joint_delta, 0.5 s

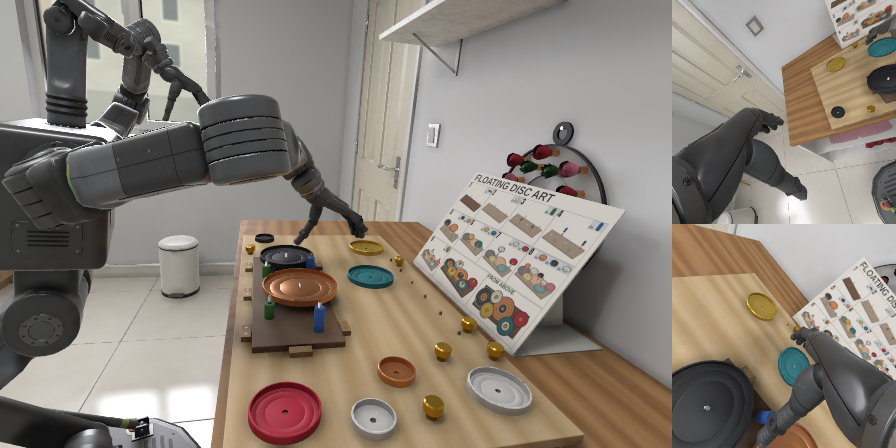R joints 121 45 -112 112 69 -62 69, 532 -163 99, 2 0 -100, 100 8 2, 96, tips 15 -31 112, 21 124 111, 4 125 113, -12 125 110, -30 121 88. L joints 149 65 -74 125 -67 110 -115, 281 249 348, 0 -1 -100, -100 0 0, 96, tips 15 12 123, 21 -106 124, 4 -106 125, -13 -107 122, -28 -104 102. Torso joints 219. Base. Camera 158 -883 372, 46 84 -27, 89 -46 7

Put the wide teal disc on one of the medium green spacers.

R435534532311692643029500t500500500i500500500m500500500r500499500l500500500 B500500500
